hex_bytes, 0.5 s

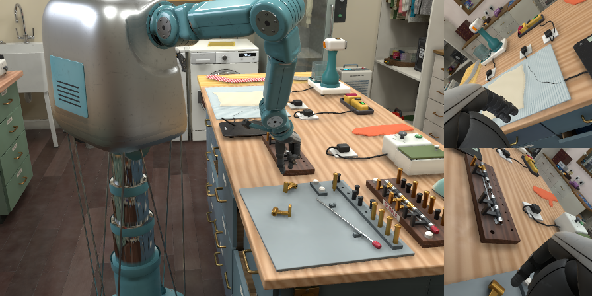R 186 543 1199, 0 100 0, 66 0 75, 13, tips 15 27 124, 15 66 125, 7 43 74. L -215 410 1900, 0 100 0, -85 0 -53, 96, tips 15 12 123, 21 -106 124, 4 -106 125. Base. Camera 632, 0 37 93, 100 0 0

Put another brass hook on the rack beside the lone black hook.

7E57D789A7FF8057E2DE3800800800800800800800800800800800800800800800000800800800800800800800800800800800800
